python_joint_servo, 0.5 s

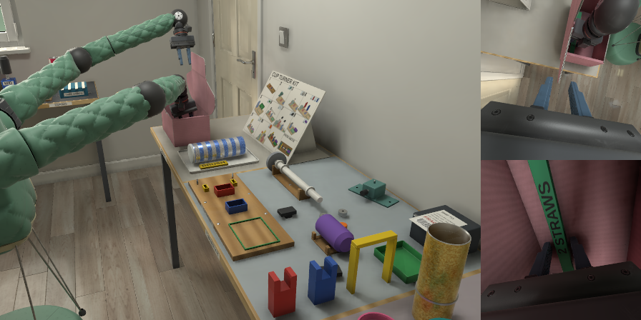R joints 102 -20 -105 54 -82 77 -17, 802 444 21, 21 1 -98, -98 -1 -21, 34. L joints 112 58 -94 60 118 -106 -81, 851 631 281, 0 -41 -91, -100 0 0, 30. Torso joints 460. Base. Camera 398 -1324 643, 32 86 -40, 94 -35 -2
right.servo_j([1.774, -0.349, -1.838, 0.951, -1.425, 1.336, -0.290])
right.gripper.move(0.034)
left.servo_j([1.955, 1.018, -1.644, 1.046, 2.051, -1.843, -1.415])
left.gripper.move(0.030)
torso.move(0.460)
base.move(0.000, 0.000, 0.000)

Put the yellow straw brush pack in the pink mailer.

right.servo_j([1.800, -0.347, -1.817, 0.950, -1.412, 1.359, -0.296])
left.servo_j([1.955, 1.018, -1.644, 1.047, 2.051, -1.843, -1.414])
